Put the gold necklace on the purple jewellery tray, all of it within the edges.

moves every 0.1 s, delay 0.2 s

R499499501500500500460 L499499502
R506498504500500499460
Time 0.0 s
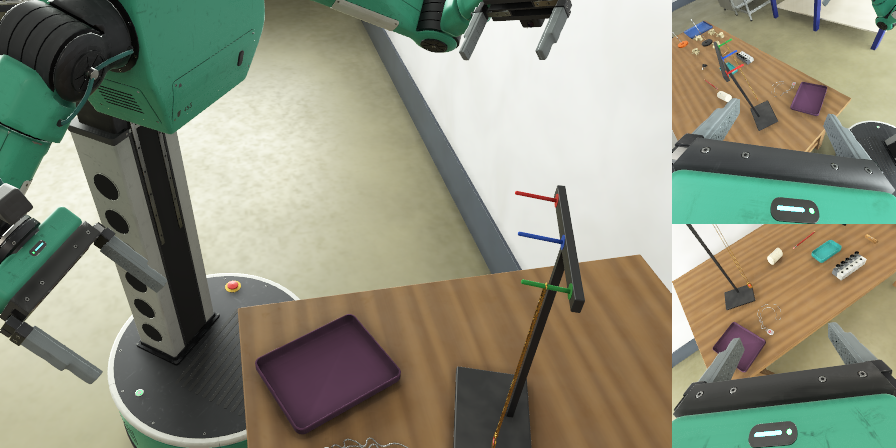C542 R450623346574563478469503405110e359662385 L561600450458550425427530561110e555632556

R518496507499500498460
R533493512498499497472 L500499501
R546491515498499496500
R554490517498499495500
R557490517498499494500
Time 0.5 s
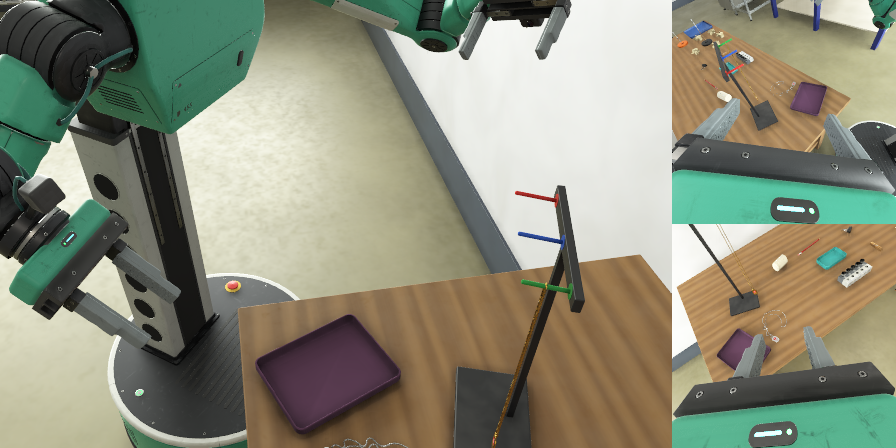C542 R459622349576561477470502405050e361661381 L561599450458550425427530561110e555632556

R557491517497499494500
R557491517497499494500 L499499502
R557492516498499494500
R558493514498499494500
R559495512498498494500
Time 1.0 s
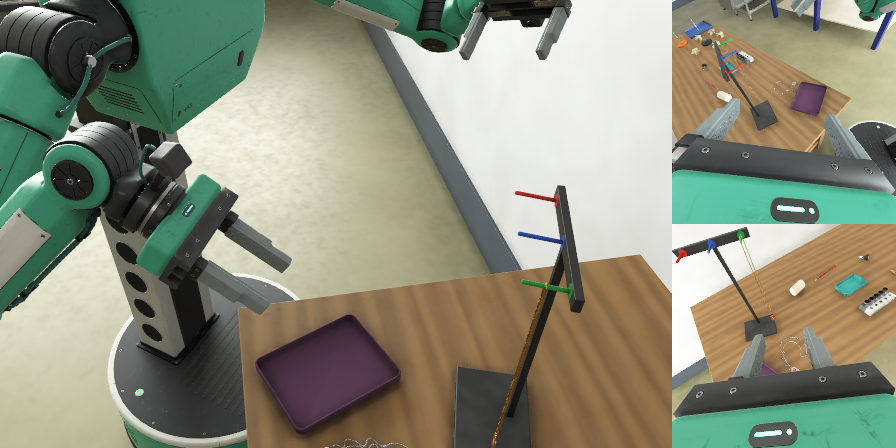C542 R489618356581553476471501404050e373652366 L561599450458550425427530561110e555632556

R559497512497498494500
R558500510497499494500
R558501507498499494500
R554504504498499494500
R547506501498499495500
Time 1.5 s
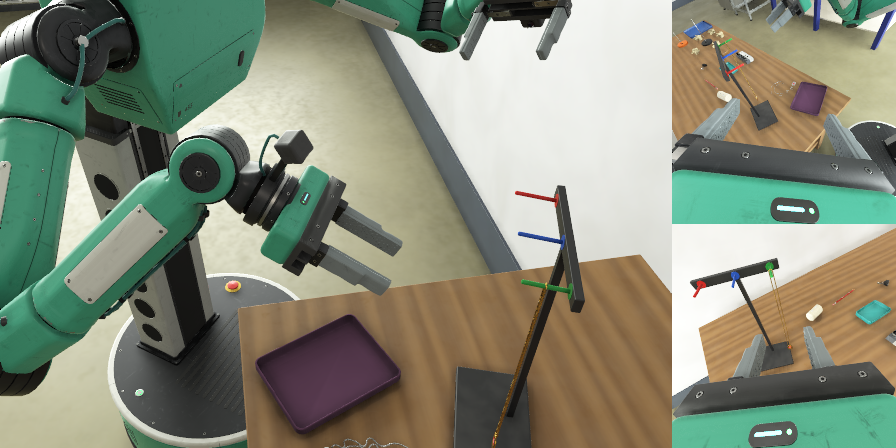C542 R519618361586544475472500404050e399651360 L561600450458550425427530561110e555632556

R535506499498499496500
R524505497499499497500
R513503498
hold
hold
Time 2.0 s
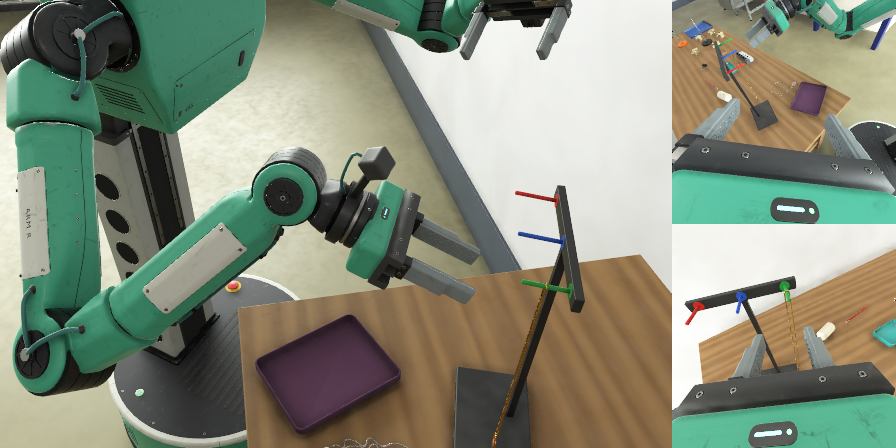C542 R539621360589538476474500403050e417656364 L561600451458550425427530561110e555632556

R499499501
hold
hold
hold
R498498501
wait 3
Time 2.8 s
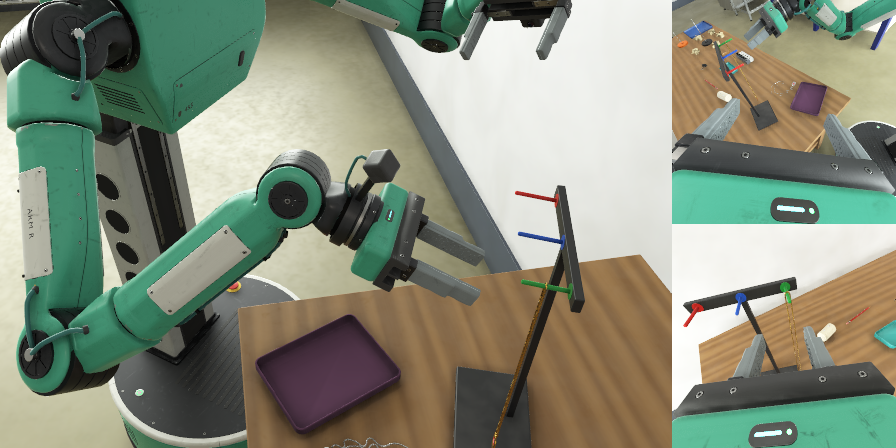C542 R539621360589538476474500403050e418657365 L561600450458550425427530561110e555632556

R508503498
R517507494
R524510491
R527511490
R528511491
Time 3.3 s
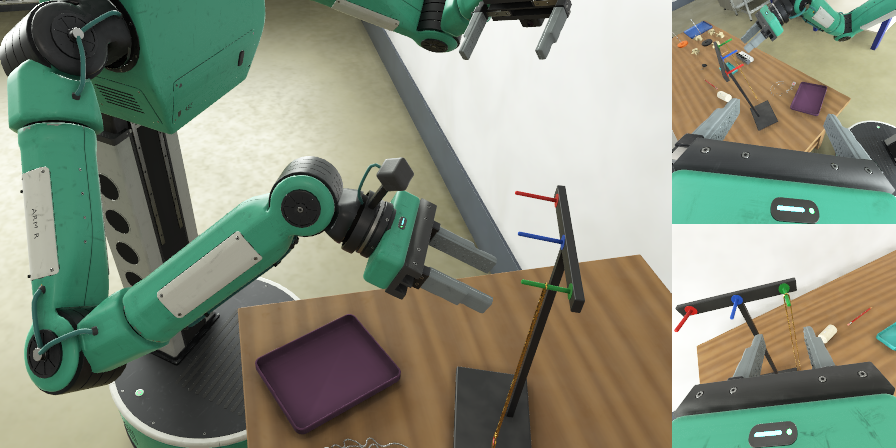C542 R544623358589538476474500403050e420657365 L561599450458550425427530561110e555632556

R528511491
R524509493499500499500
R519506495
R513504497
R508502498
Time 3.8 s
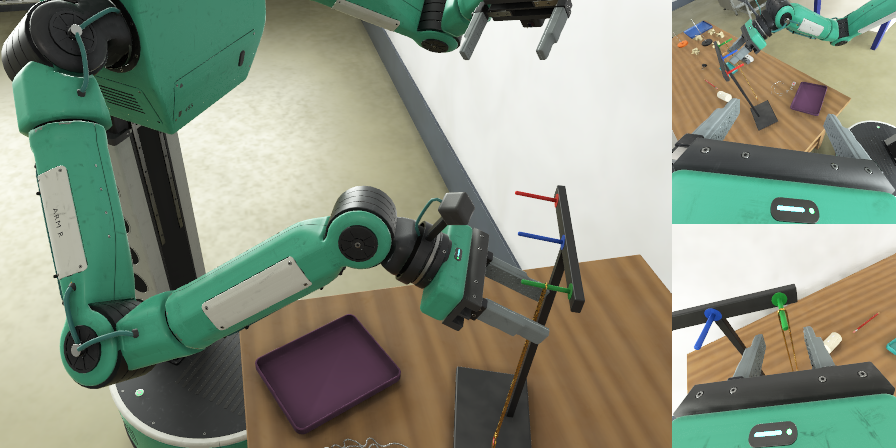C542 R558629353590537476474500403050e430657368 L561600450458550425427530561110e555632556

R503501500
hold
R499499501
R499498501500500500460
R499499501500500500460
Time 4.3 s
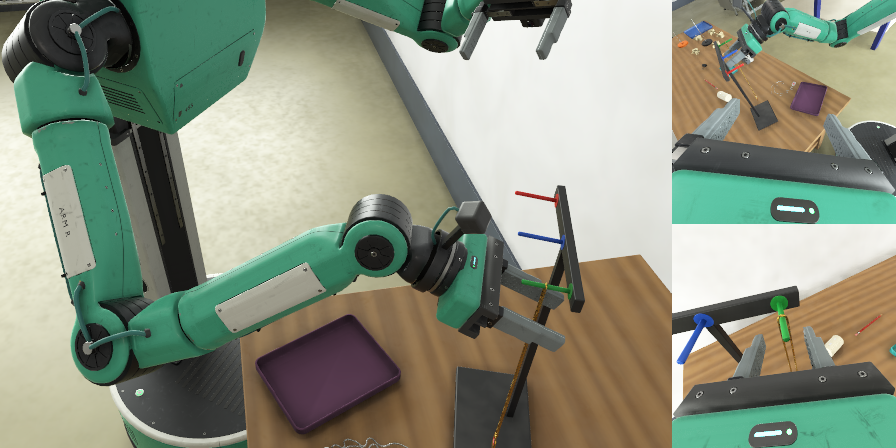C542 R562631352590537476474500403050e433657369 L561599451458550425427530561110e555632556

R499499501500500500460
hold
hold
hold
hold
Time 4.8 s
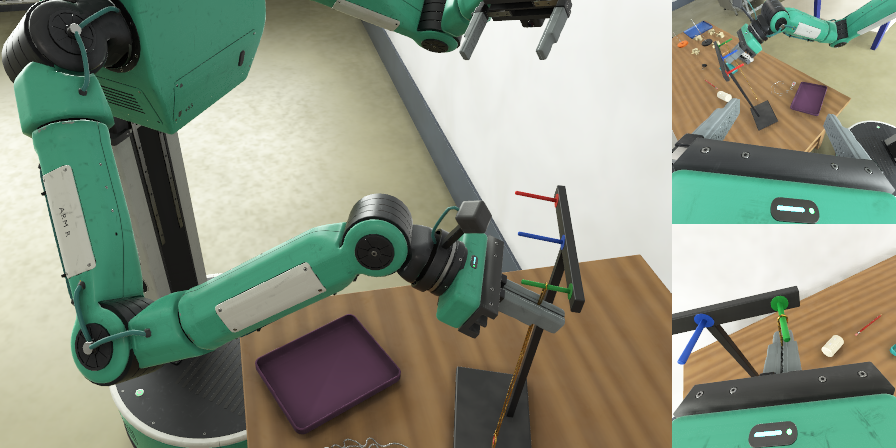C542 R562631352590537476474500403001e433657369 L561600451458550425427530561110e555632556

hold
hold
hold
hold
hold
hold
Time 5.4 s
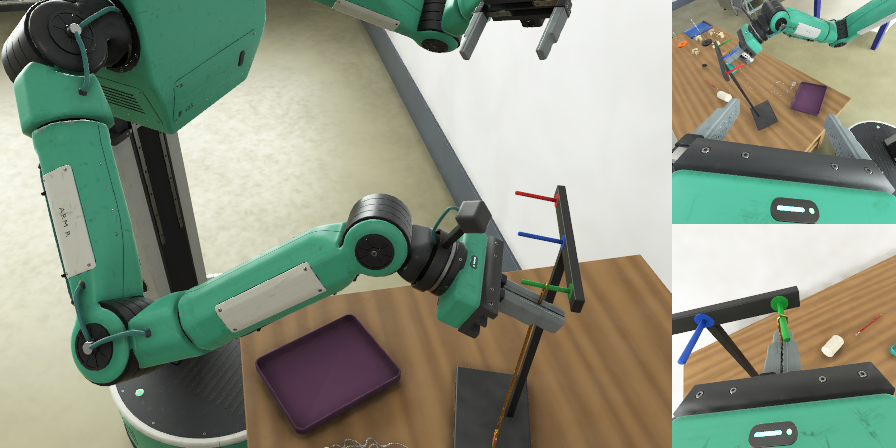C542 R562631352590537476474500403001e433657369 L561600451458550425427530561110e555632556

hold
R495496501
R491493502
R485491503
R481490504
R476491505
R472493506500500501500
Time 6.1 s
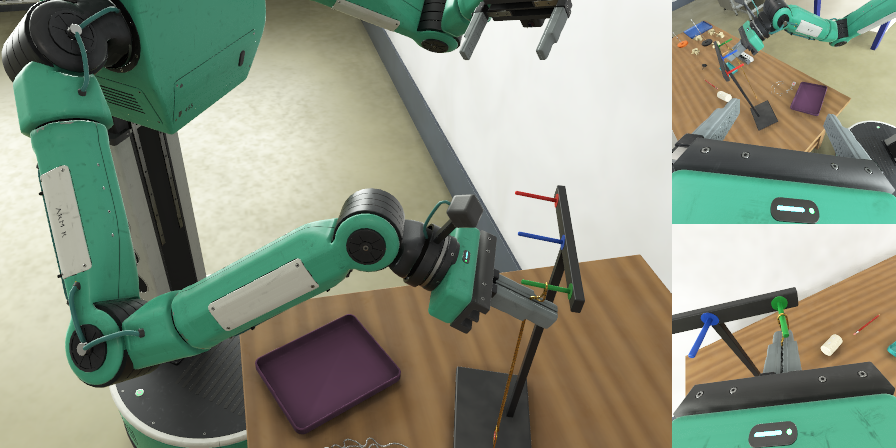C542 R558629353590537476474500403001e431657368 L561600450458550425427530561110e555632556

R468494509501501503500
R466495514502501506500
R465498519503502509500
R464501523505502512500
R465502528505502514500
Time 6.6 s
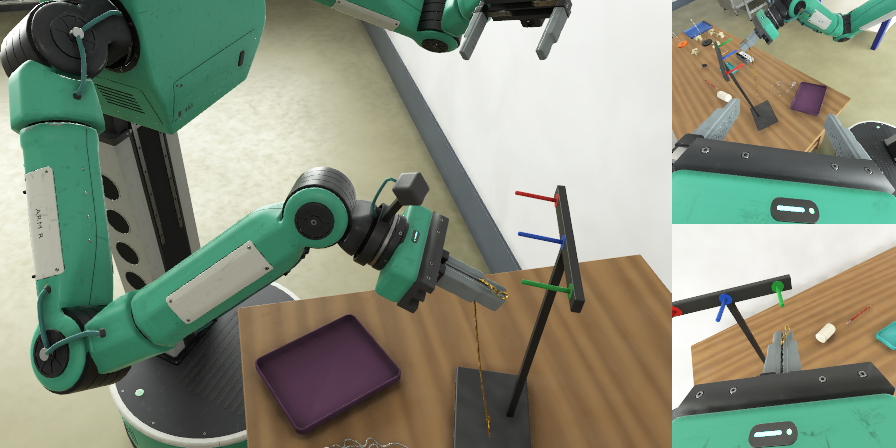C542 R544625357588541475473500404001e421657365 L561599450458550425427530561110e555632556

R468502533505502515500
R471506537505503515500
R475509540505503515500
R480510541505502515500e519488495
R484509540505502514500e519478489
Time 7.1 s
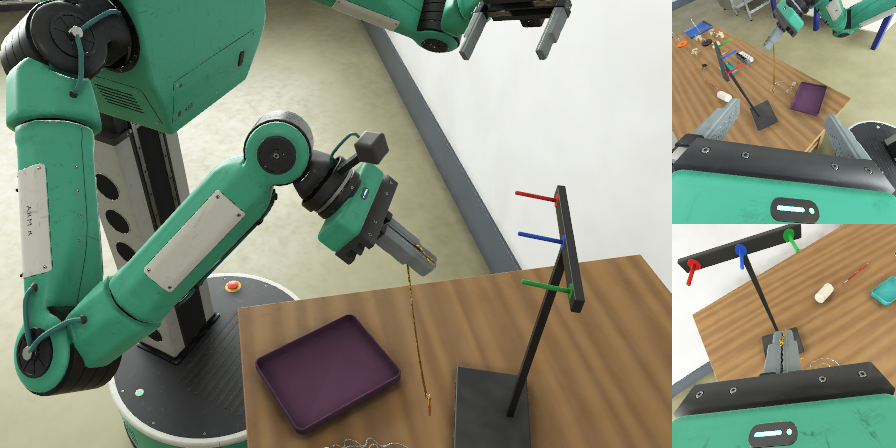C542 R527627371575562476469501405001e420653362 L561599450458550425427530561110e555632556

R485509537505502515500e519472486
R487508533505502515500e521472488
R488506527505502515500e522475491
R490505522505502514500e522479495
R492504517504502512500e518484497
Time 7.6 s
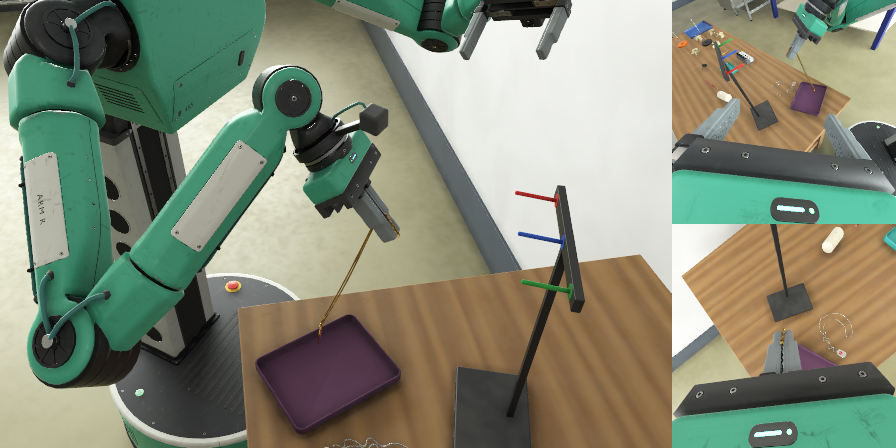C542 R518632390556581479465500406001e429643358 L561599450458550425427530561110e555632556

R494503512503502509500e513489499
R496501507e507494500
hold
hold
R499499501
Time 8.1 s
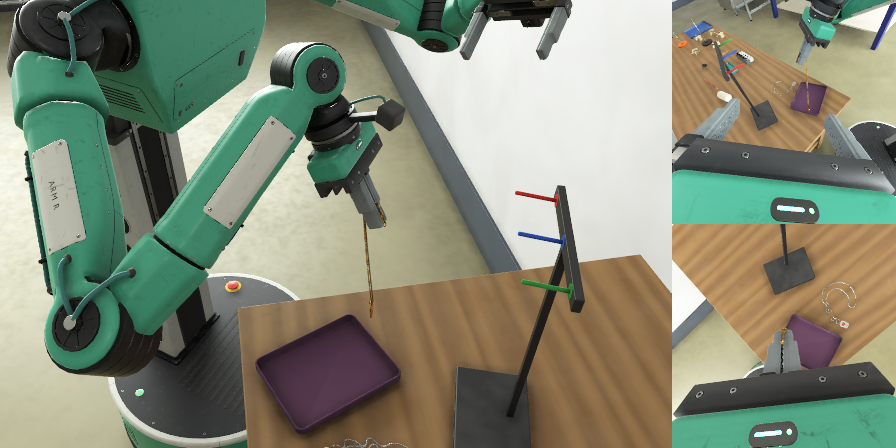C542 R515635398540590483461499408001e436636356 L561600451458550425427530561110e555632556

hold
hold
hold
hold
hold
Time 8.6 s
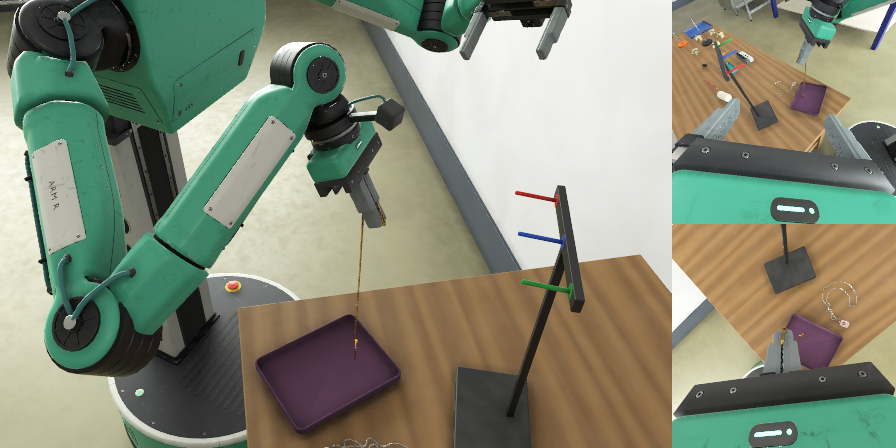C542 R515635398540590483462499408001e436636356 L561600451458550425427530561110e555632556

hold
hold
hold
hold
hold
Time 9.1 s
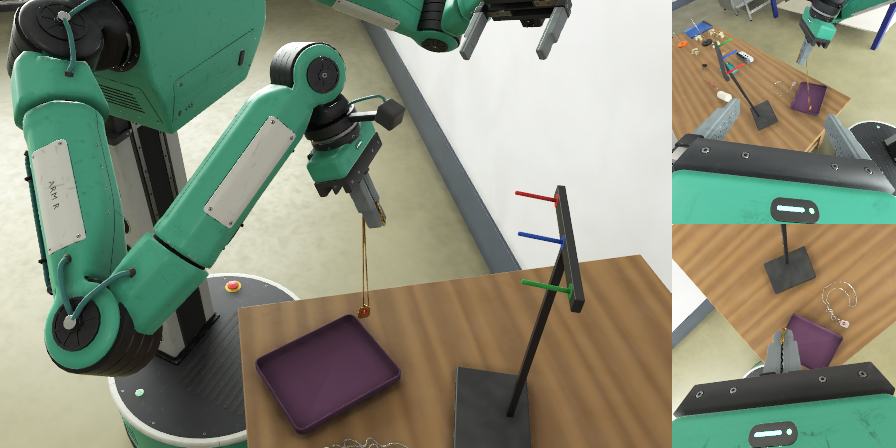C542 R515635398540590483462500408001e436636356 L561600451458550425427530561110e555632556

hold
hold
hold
hold
hold
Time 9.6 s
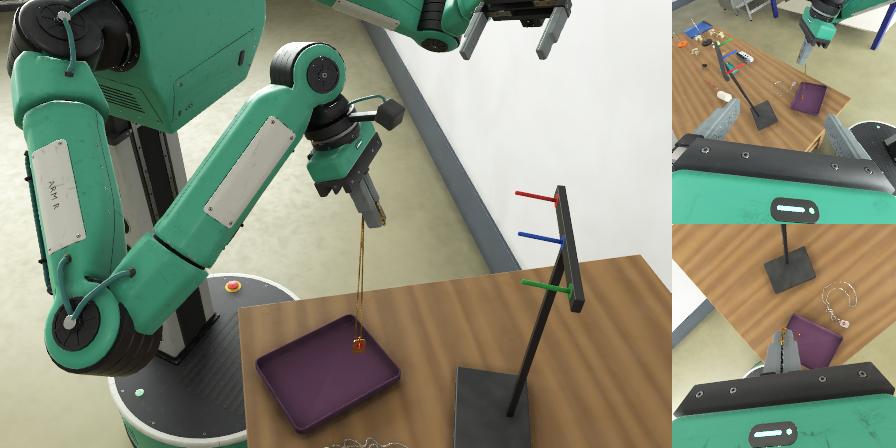C542 R515635398540590483462500408001e436636356 L561600451458550425427530561110e555632556

hold
hold
hold
hold
hold
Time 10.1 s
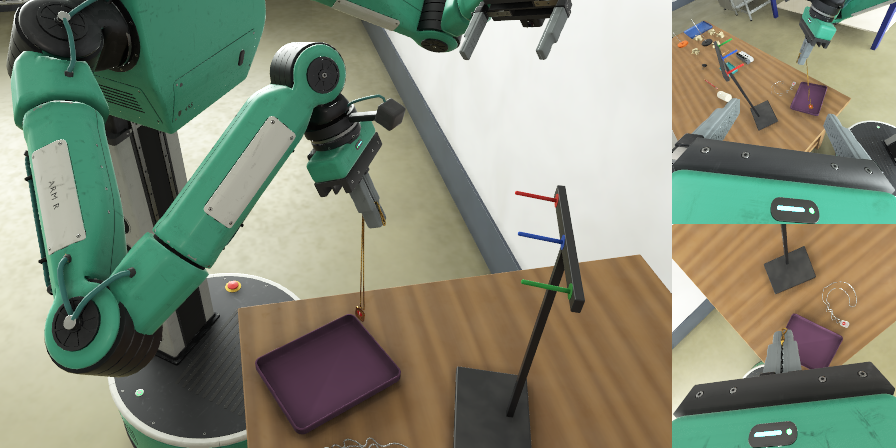C542 R515635398540590483462500408001e436636356 L561600451458550425427530561110e555632556

hold
hold
hold
hold
hold
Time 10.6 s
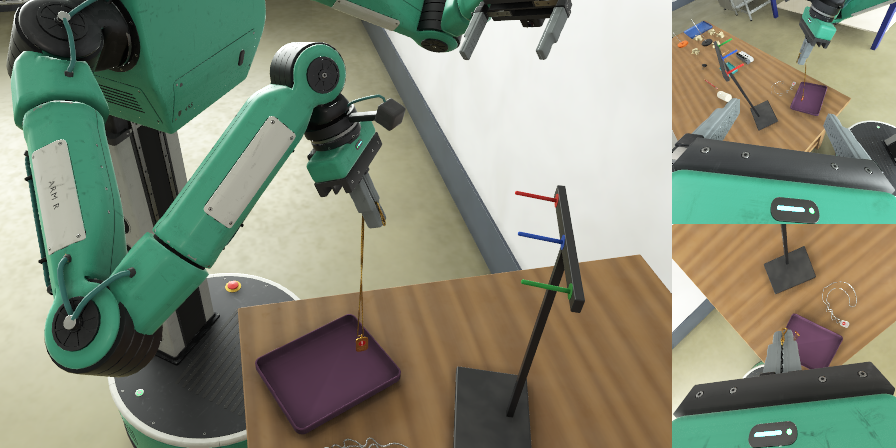C542 R515635398540590483462500408001e436636356 L561600451458550425427530561110e555632556

hold
hold
hold
hold
hold
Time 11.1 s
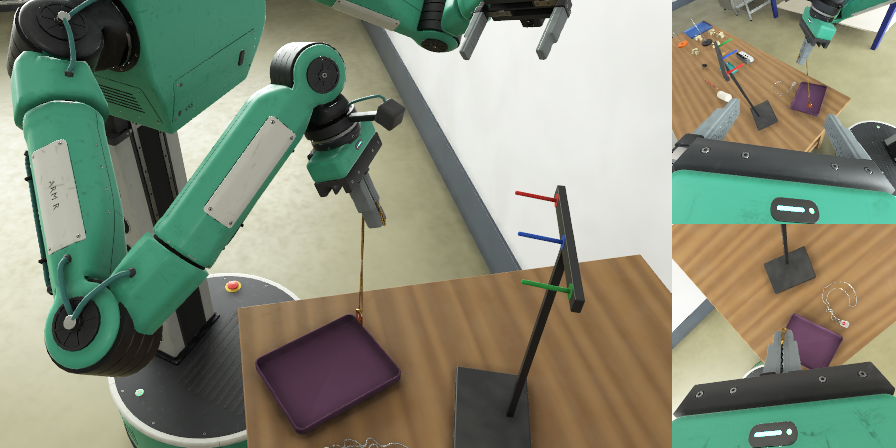C542 R515635398540590483462500408001e436636356 L561600451458550425427530561110e555632556

hold
hold
hold
hold
hold
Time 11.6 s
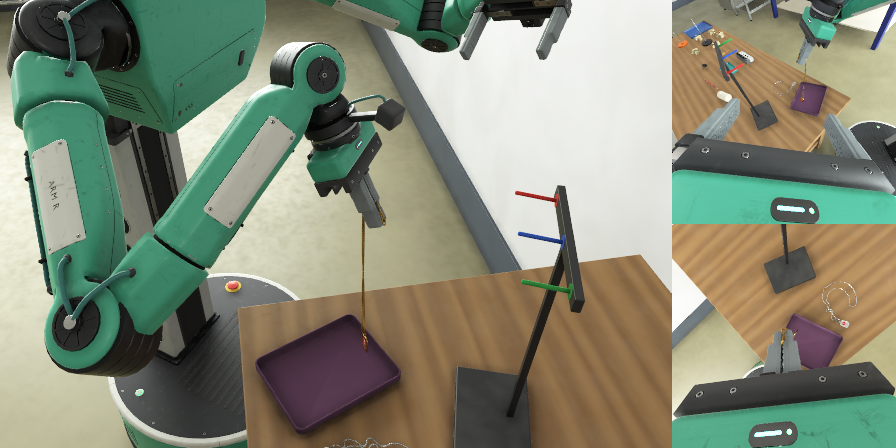C542 R515635398540590483462500408001e436636356 L561600451458550425427530561110e555632556

hold
hold
hold
hold
hold
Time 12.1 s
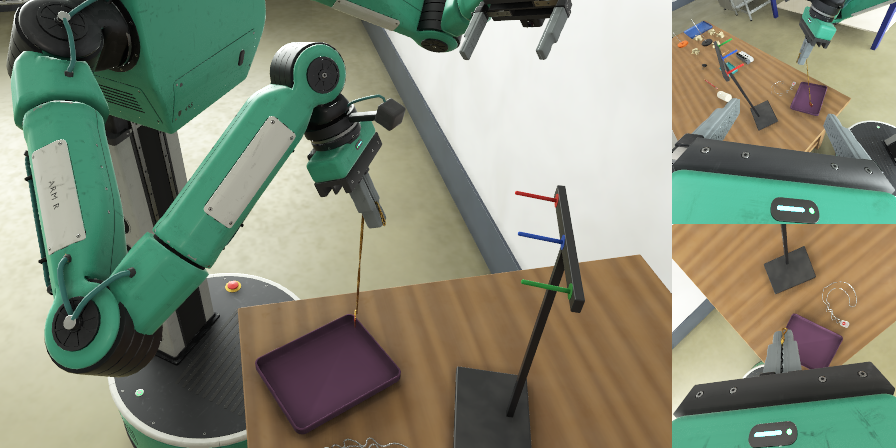C542 R515635398540590483462500408001e436636356 L561600451458550425427530561110e555632556

hold
hold
hold
hold
hold
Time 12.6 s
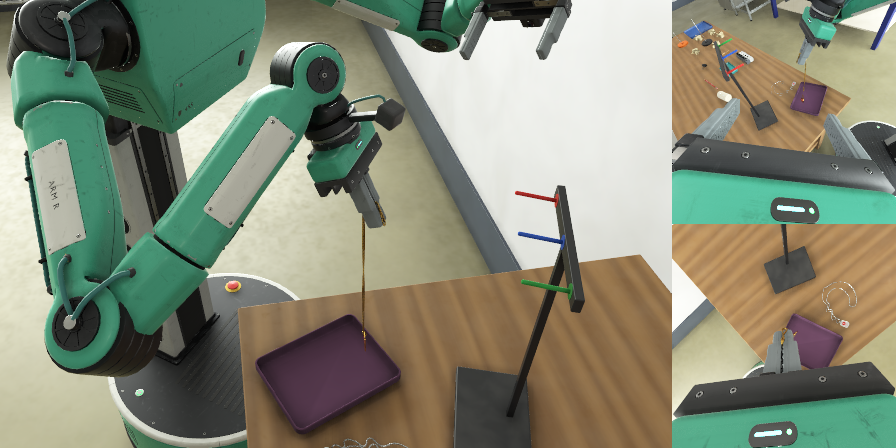C542 R515635398540590483462500408001e436636356 L561600451458550425427530561110e555632556

hold
hold
hold
hold
hold
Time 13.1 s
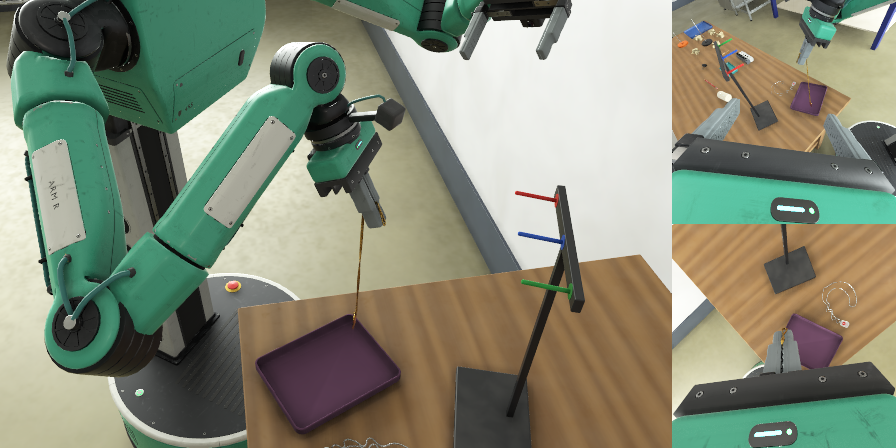C542 R515635398540590483462500408001e436636356 L561600451458550425427530561110e555632556

hold
hold
hold
hold
hold
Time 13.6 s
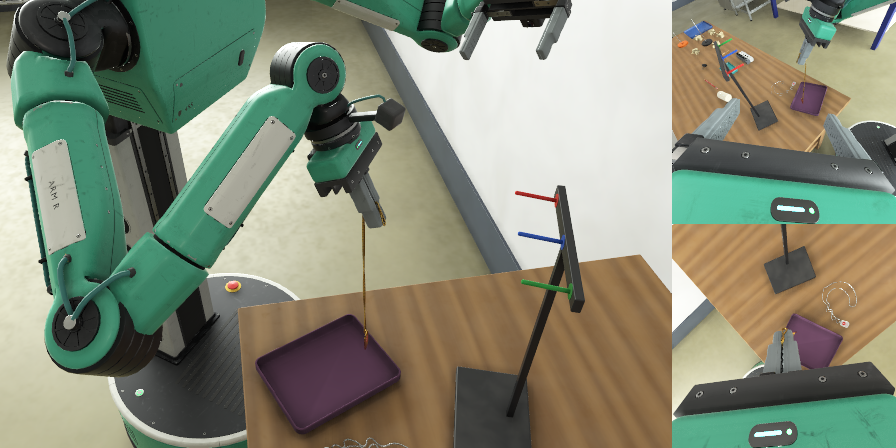C542 R515635398540590483462500408001e436636356 L561600451458550425427530561110e555632556

hold
hold
hold
hold
hold
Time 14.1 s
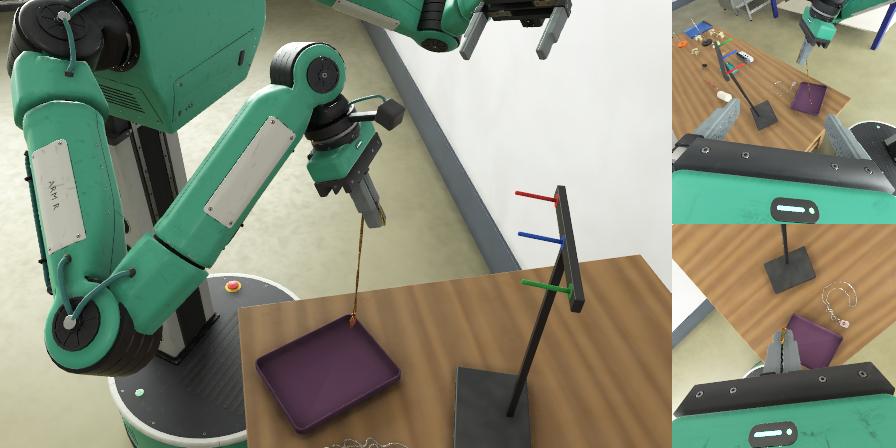C542 R515635398540590483462500408001e436636356 L561600451458550425427530561110e555632556

hold
hold
hold
hold
hold
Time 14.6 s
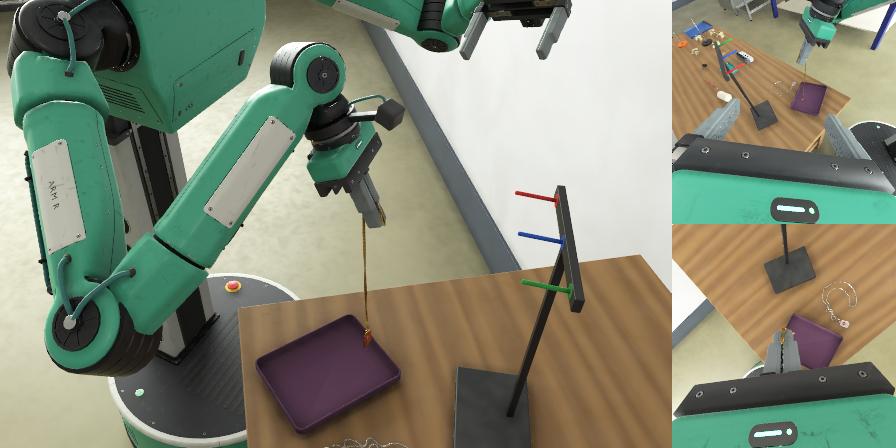C542 R515635398540590483462500408001e436636356 L561600451458550425427530561110e555632556

hold
hold
hold
hold
hold
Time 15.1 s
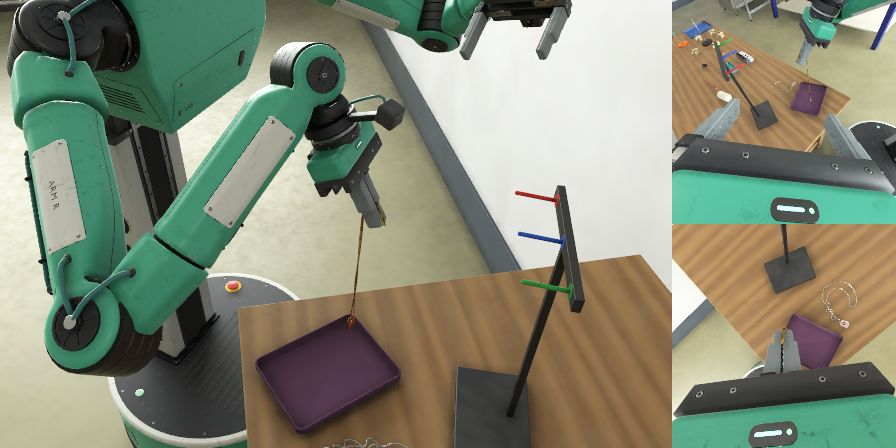C542 R515635398540590483462500408001e436636356 L561600451458550425427530561110e555632556

hold
hold
hold
hold
hold
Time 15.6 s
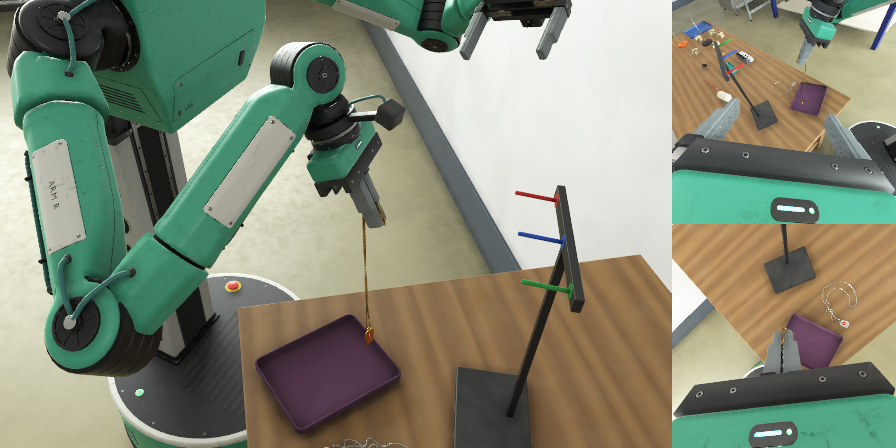C542 R515635398540590483462500408001e436636356 L561600451458550425427530561110e555632556

hold
hold
hold
hold
hold
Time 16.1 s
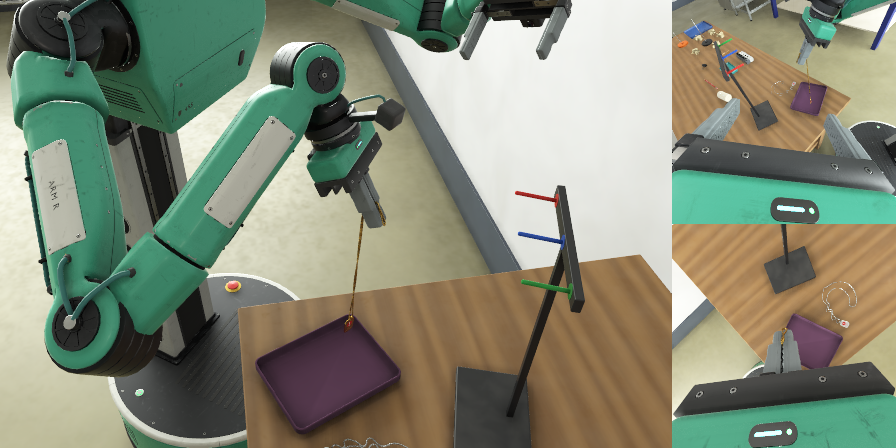C542 R515635398540590483462500408001e436636356 L561600451458550425427530561110e555632556

hold
hold
hold
hold
hold
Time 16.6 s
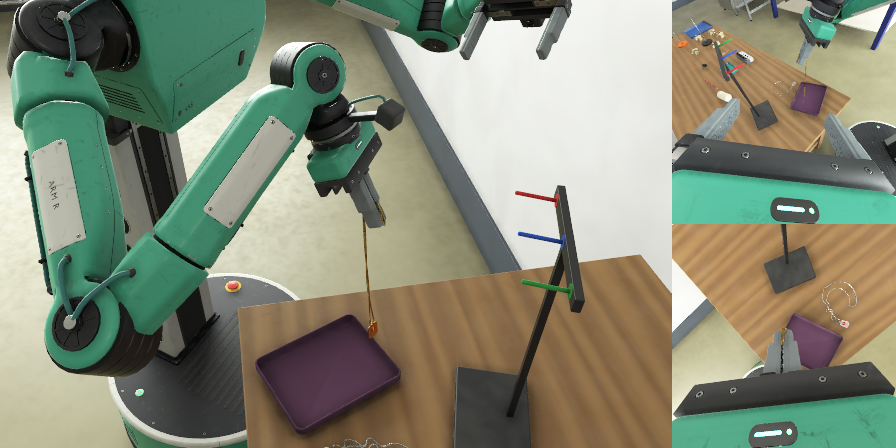C542 R515635398540590483462500408001e436636356 L561600451458550425427530561110e555632556

hold
hold
hold
hold
hold
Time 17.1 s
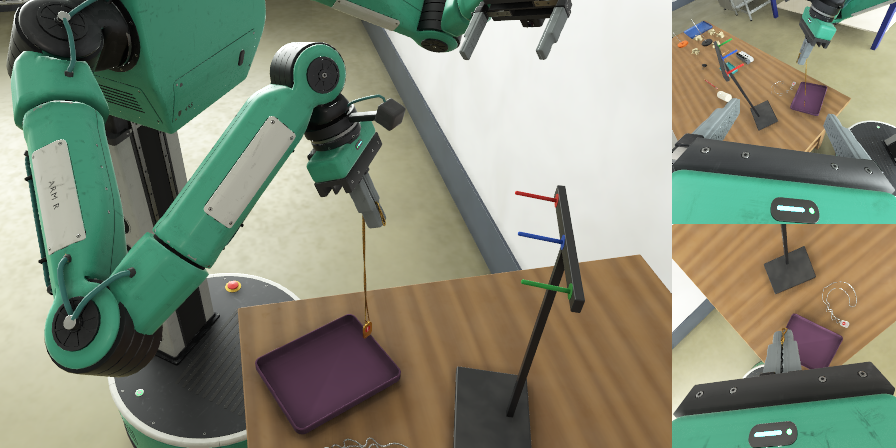C542 R515635398540590483462500408001e436636356 L561600451458550425427530561110e555632556

hold
hold
hold
hold
hold
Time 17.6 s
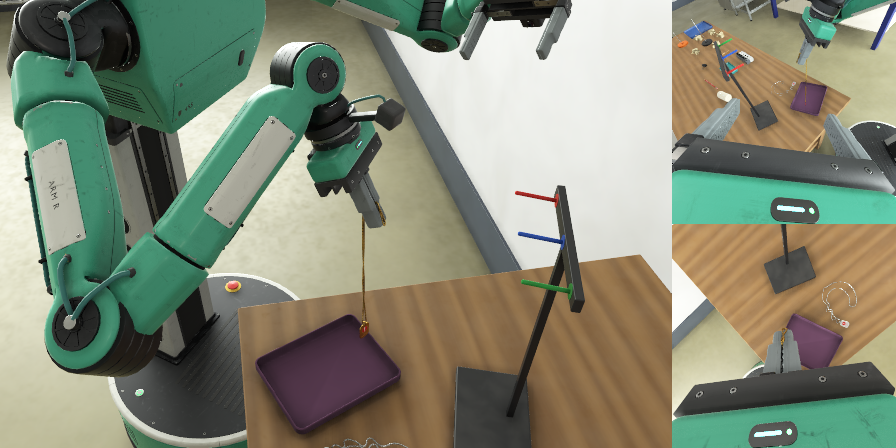C542 R515635398540590483462500408001e436636356 L561600451458550425427530561110e555632556

hold
hold
hold
hold
R498499500
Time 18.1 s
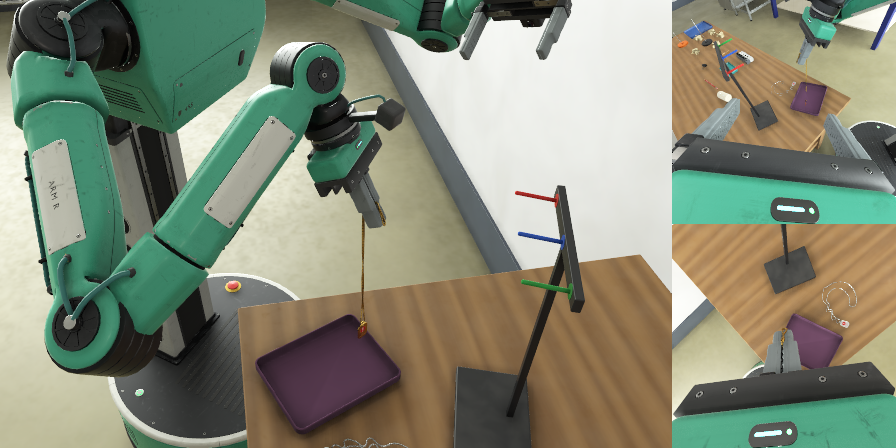C542 R515635398540590483462500408001e436636356 L561600451458550425427530561110e555632556

R494502497e490494493
R488506494501500500500e479488487
R482511491e469484484
R479514489e463485485
R478515489500500501500e465490489
